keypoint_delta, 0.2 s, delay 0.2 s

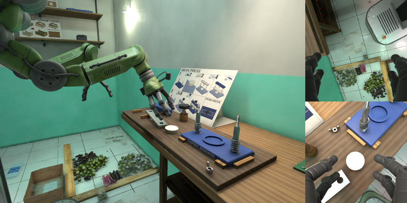R 56 197 640, 48 86 -14, -29 0 -96, 68, tips 18 -42 147, 18 42 147, -18 42 147, -18 -42 147. L -314 191 913, 13 99 -9, -97 11 -20, 126, tips 18 74 147, 18 -74 147, -18 -74 147, -18 74 147. Base. Camera 304, 0 23 97, 100 0 0

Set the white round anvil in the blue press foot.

R516516497502501504499501495t500500500i500500500m500500500r500500500 L500500500 B500500500
